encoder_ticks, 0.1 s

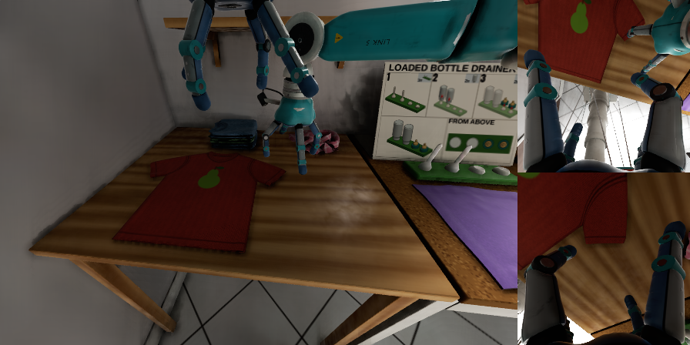R joints 65 36 -65 82 -108 87 -29, 504 -164 864, 0 0 -100, -9 -100 0, 99, tips 0 -56 123, 94 0 111, 0 56 123, -94 0 111. L joints 99 20 -76 87 -82 87 42, 401 -38 1029, 0 0 -100, 71 -70 0, 100, tips 0 56 123, 93 0 112, 0 -57 123, -93 0 111. Torso joints 469. Base. Head -11 37. Camera 162 -17 1076, 78 -16 -61, -20 -98 0
2782,2459,1314,2984,825,3037,1719,99,0,-56,123,94,0,111,0,56,123,-94,0,111,3173,2278,1180,3040,1120,3038,2525,100,0,56,123,93,0,112,0,-57,123,-93,0,111,469,0,0,2048,1918,2471

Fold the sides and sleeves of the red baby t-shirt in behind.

2785,2444,1309,2954,822,3028,1698,85,0,-47,123,96,0,108,0,50,123,-96,0,108,3147,2282,1154,3068,1096,3006,2639,83,0,50,123,95,0,109,0,-47,123,-96,0,109,469,0,0,2048,1917,2471
